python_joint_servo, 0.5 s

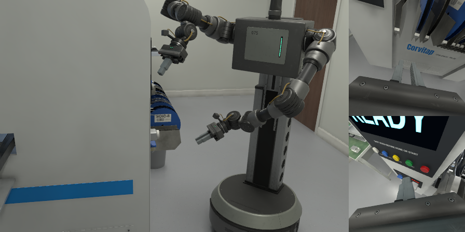R joints 112 23 -108 87 -65 -22 -22, 736 -203 1109, 73 -7 -68, -10 -99 0, 0. L joints 53 -3 -126 81 29 -47 -107, 453 -175 715, 62 -62 -48, -71 -71 0, 20. Torso joints 723. Camera 1847 614 1416, -78 -53 -34, -57 82 3
right.servo_j([1.963, 0.398, -1.881, 1.510, -1.137, -0.392, -0.390])
right.gripper.move(0.000)
left.servo_j([0.923, -0.051, -2.201, 1.417, 0.509, -0.823, -1.862])
left.gripper.move(0.020)
torso.move(0.723)

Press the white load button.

right.servo_j([1.823, 0.103, -1.992, 1.158, -0.841, -0.731, -0.476])
left.servo_j([0.924, -0.051, -2.201, 1.418, 0.508, -0.823, -1.862])
